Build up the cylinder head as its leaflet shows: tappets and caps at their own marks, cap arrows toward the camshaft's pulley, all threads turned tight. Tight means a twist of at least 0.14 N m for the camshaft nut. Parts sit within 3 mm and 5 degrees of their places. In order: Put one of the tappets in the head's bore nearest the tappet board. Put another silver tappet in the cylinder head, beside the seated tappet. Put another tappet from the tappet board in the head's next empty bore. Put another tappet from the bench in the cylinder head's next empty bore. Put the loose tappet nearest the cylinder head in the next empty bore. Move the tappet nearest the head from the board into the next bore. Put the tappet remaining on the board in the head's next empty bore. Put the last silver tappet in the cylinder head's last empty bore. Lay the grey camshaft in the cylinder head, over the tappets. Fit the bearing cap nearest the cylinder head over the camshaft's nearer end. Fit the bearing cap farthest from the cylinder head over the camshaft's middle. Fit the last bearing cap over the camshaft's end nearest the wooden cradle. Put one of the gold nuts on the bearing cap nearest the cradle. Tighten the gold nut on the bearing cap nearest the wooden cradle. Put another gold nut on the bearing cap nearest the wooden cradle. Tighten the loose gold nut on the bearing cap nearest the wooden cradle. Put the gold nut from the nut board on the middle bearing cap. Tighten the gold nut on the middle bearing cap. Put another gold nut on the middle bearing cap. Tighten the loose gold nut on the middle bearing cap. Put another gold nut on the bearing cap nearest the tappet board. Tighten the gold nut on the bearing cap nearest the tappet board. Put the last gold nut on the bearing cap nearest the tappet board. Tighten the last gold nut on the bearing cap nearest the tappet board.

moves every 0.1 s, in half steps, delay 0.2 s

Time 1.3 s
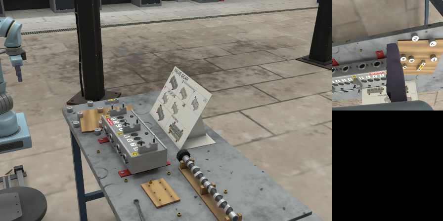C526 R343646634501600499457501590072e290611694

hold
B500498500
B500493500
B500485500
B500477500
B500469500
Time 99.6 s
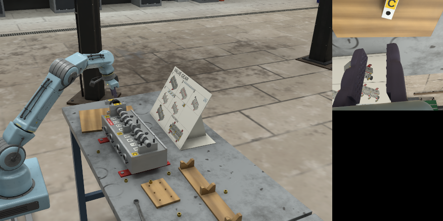C526 R436699705521598507446505584025e395640627

R481524548478406477500
R481522548476408478500e500524527
R481522546474408477500
R483524545474410477500
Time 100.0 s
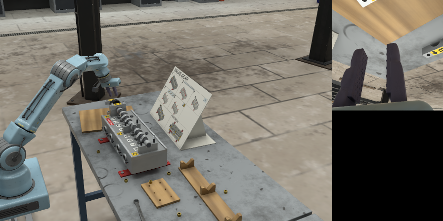C526 R432705716530595511407526527025e394644633

R481522548471410475500
R481522548469412474500
R481524548466412473500
R483522547464412471500
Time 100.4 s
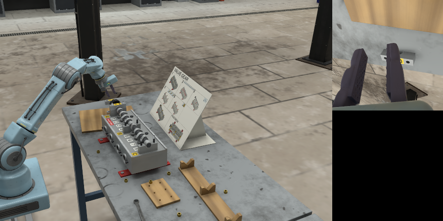C526 R428709726538591515419540457025e393650640

R483522545462414472500
R481522548460414473500
R481522548460418471500e484536536
R483520541463428474500
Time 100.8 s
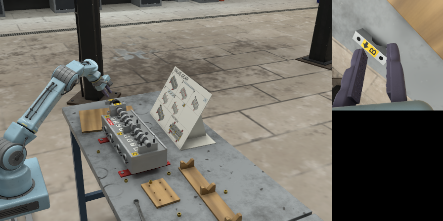C526 R424714736546587518474533409025e389656648

R487516533468442478500
R490510522479460486500
R497504509492484494500
hold
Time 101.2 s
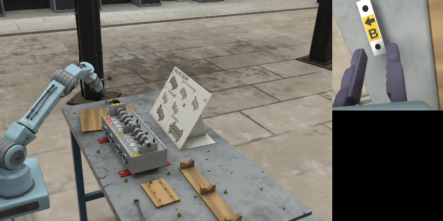C526 R420719745553583520530505405025e385663655

hold
R500500500500500500500
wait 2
R509522501500500500505
R514540506
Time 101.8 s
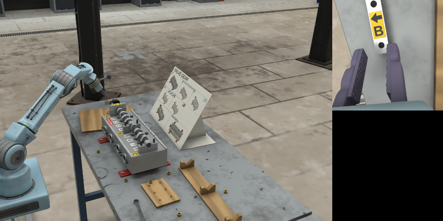C526 R420719747553582521537500407025e384663656

R513544507
R503534503
R500520500
hold
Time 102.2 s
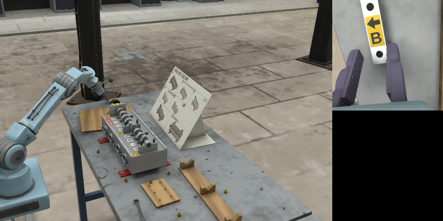C526 R422726747553582521537500407030e386667658

hold
hold
R500500500500500500470
hold
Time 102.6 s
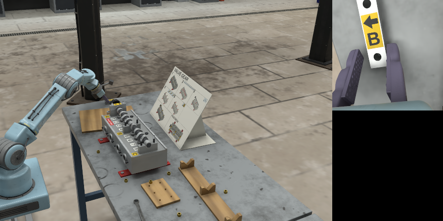C526 R422728747553582521537500407030e386668658

hold
hold
hold
hold
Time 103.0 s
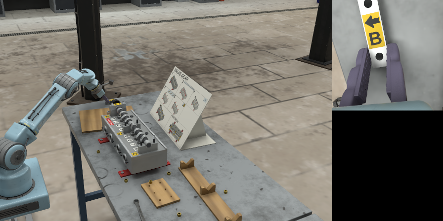C526 R422728747553582521537500407020e386668658

R501488497503504501500
R503468491507512502500
R508450472519530507500
R514444452536552514500e519440452
